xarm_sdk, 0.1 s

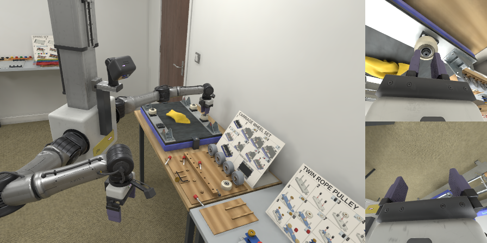R 406 -448 315, 0 0 -100, 0 -100 0, 94. L 503 719 142, 0 0 -100, 84 -54 0, 27. Base. Camera 689 -986 932, -18 87 -46, 97 23 7
right.set_servo_cartesian([406.4, -448.0, 315.2, 179.9, 0.0, 0.1])
right.set_gripper_position(850)
left.set_servo_cartesian([502.5, 719.4, 142.3, -179.9, 0.2, 57.0])
left.set_gripper_position(242)
base.move(0.0, 0.0, 0.0)

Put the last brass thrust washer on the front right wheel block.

left.set_servo_cartesian([502.5, 709.5, 142.3, -179.5, 0.0, 56.5])
left.set_gripper_position(314)
base.move(-0.1, 0.2, 0.0)
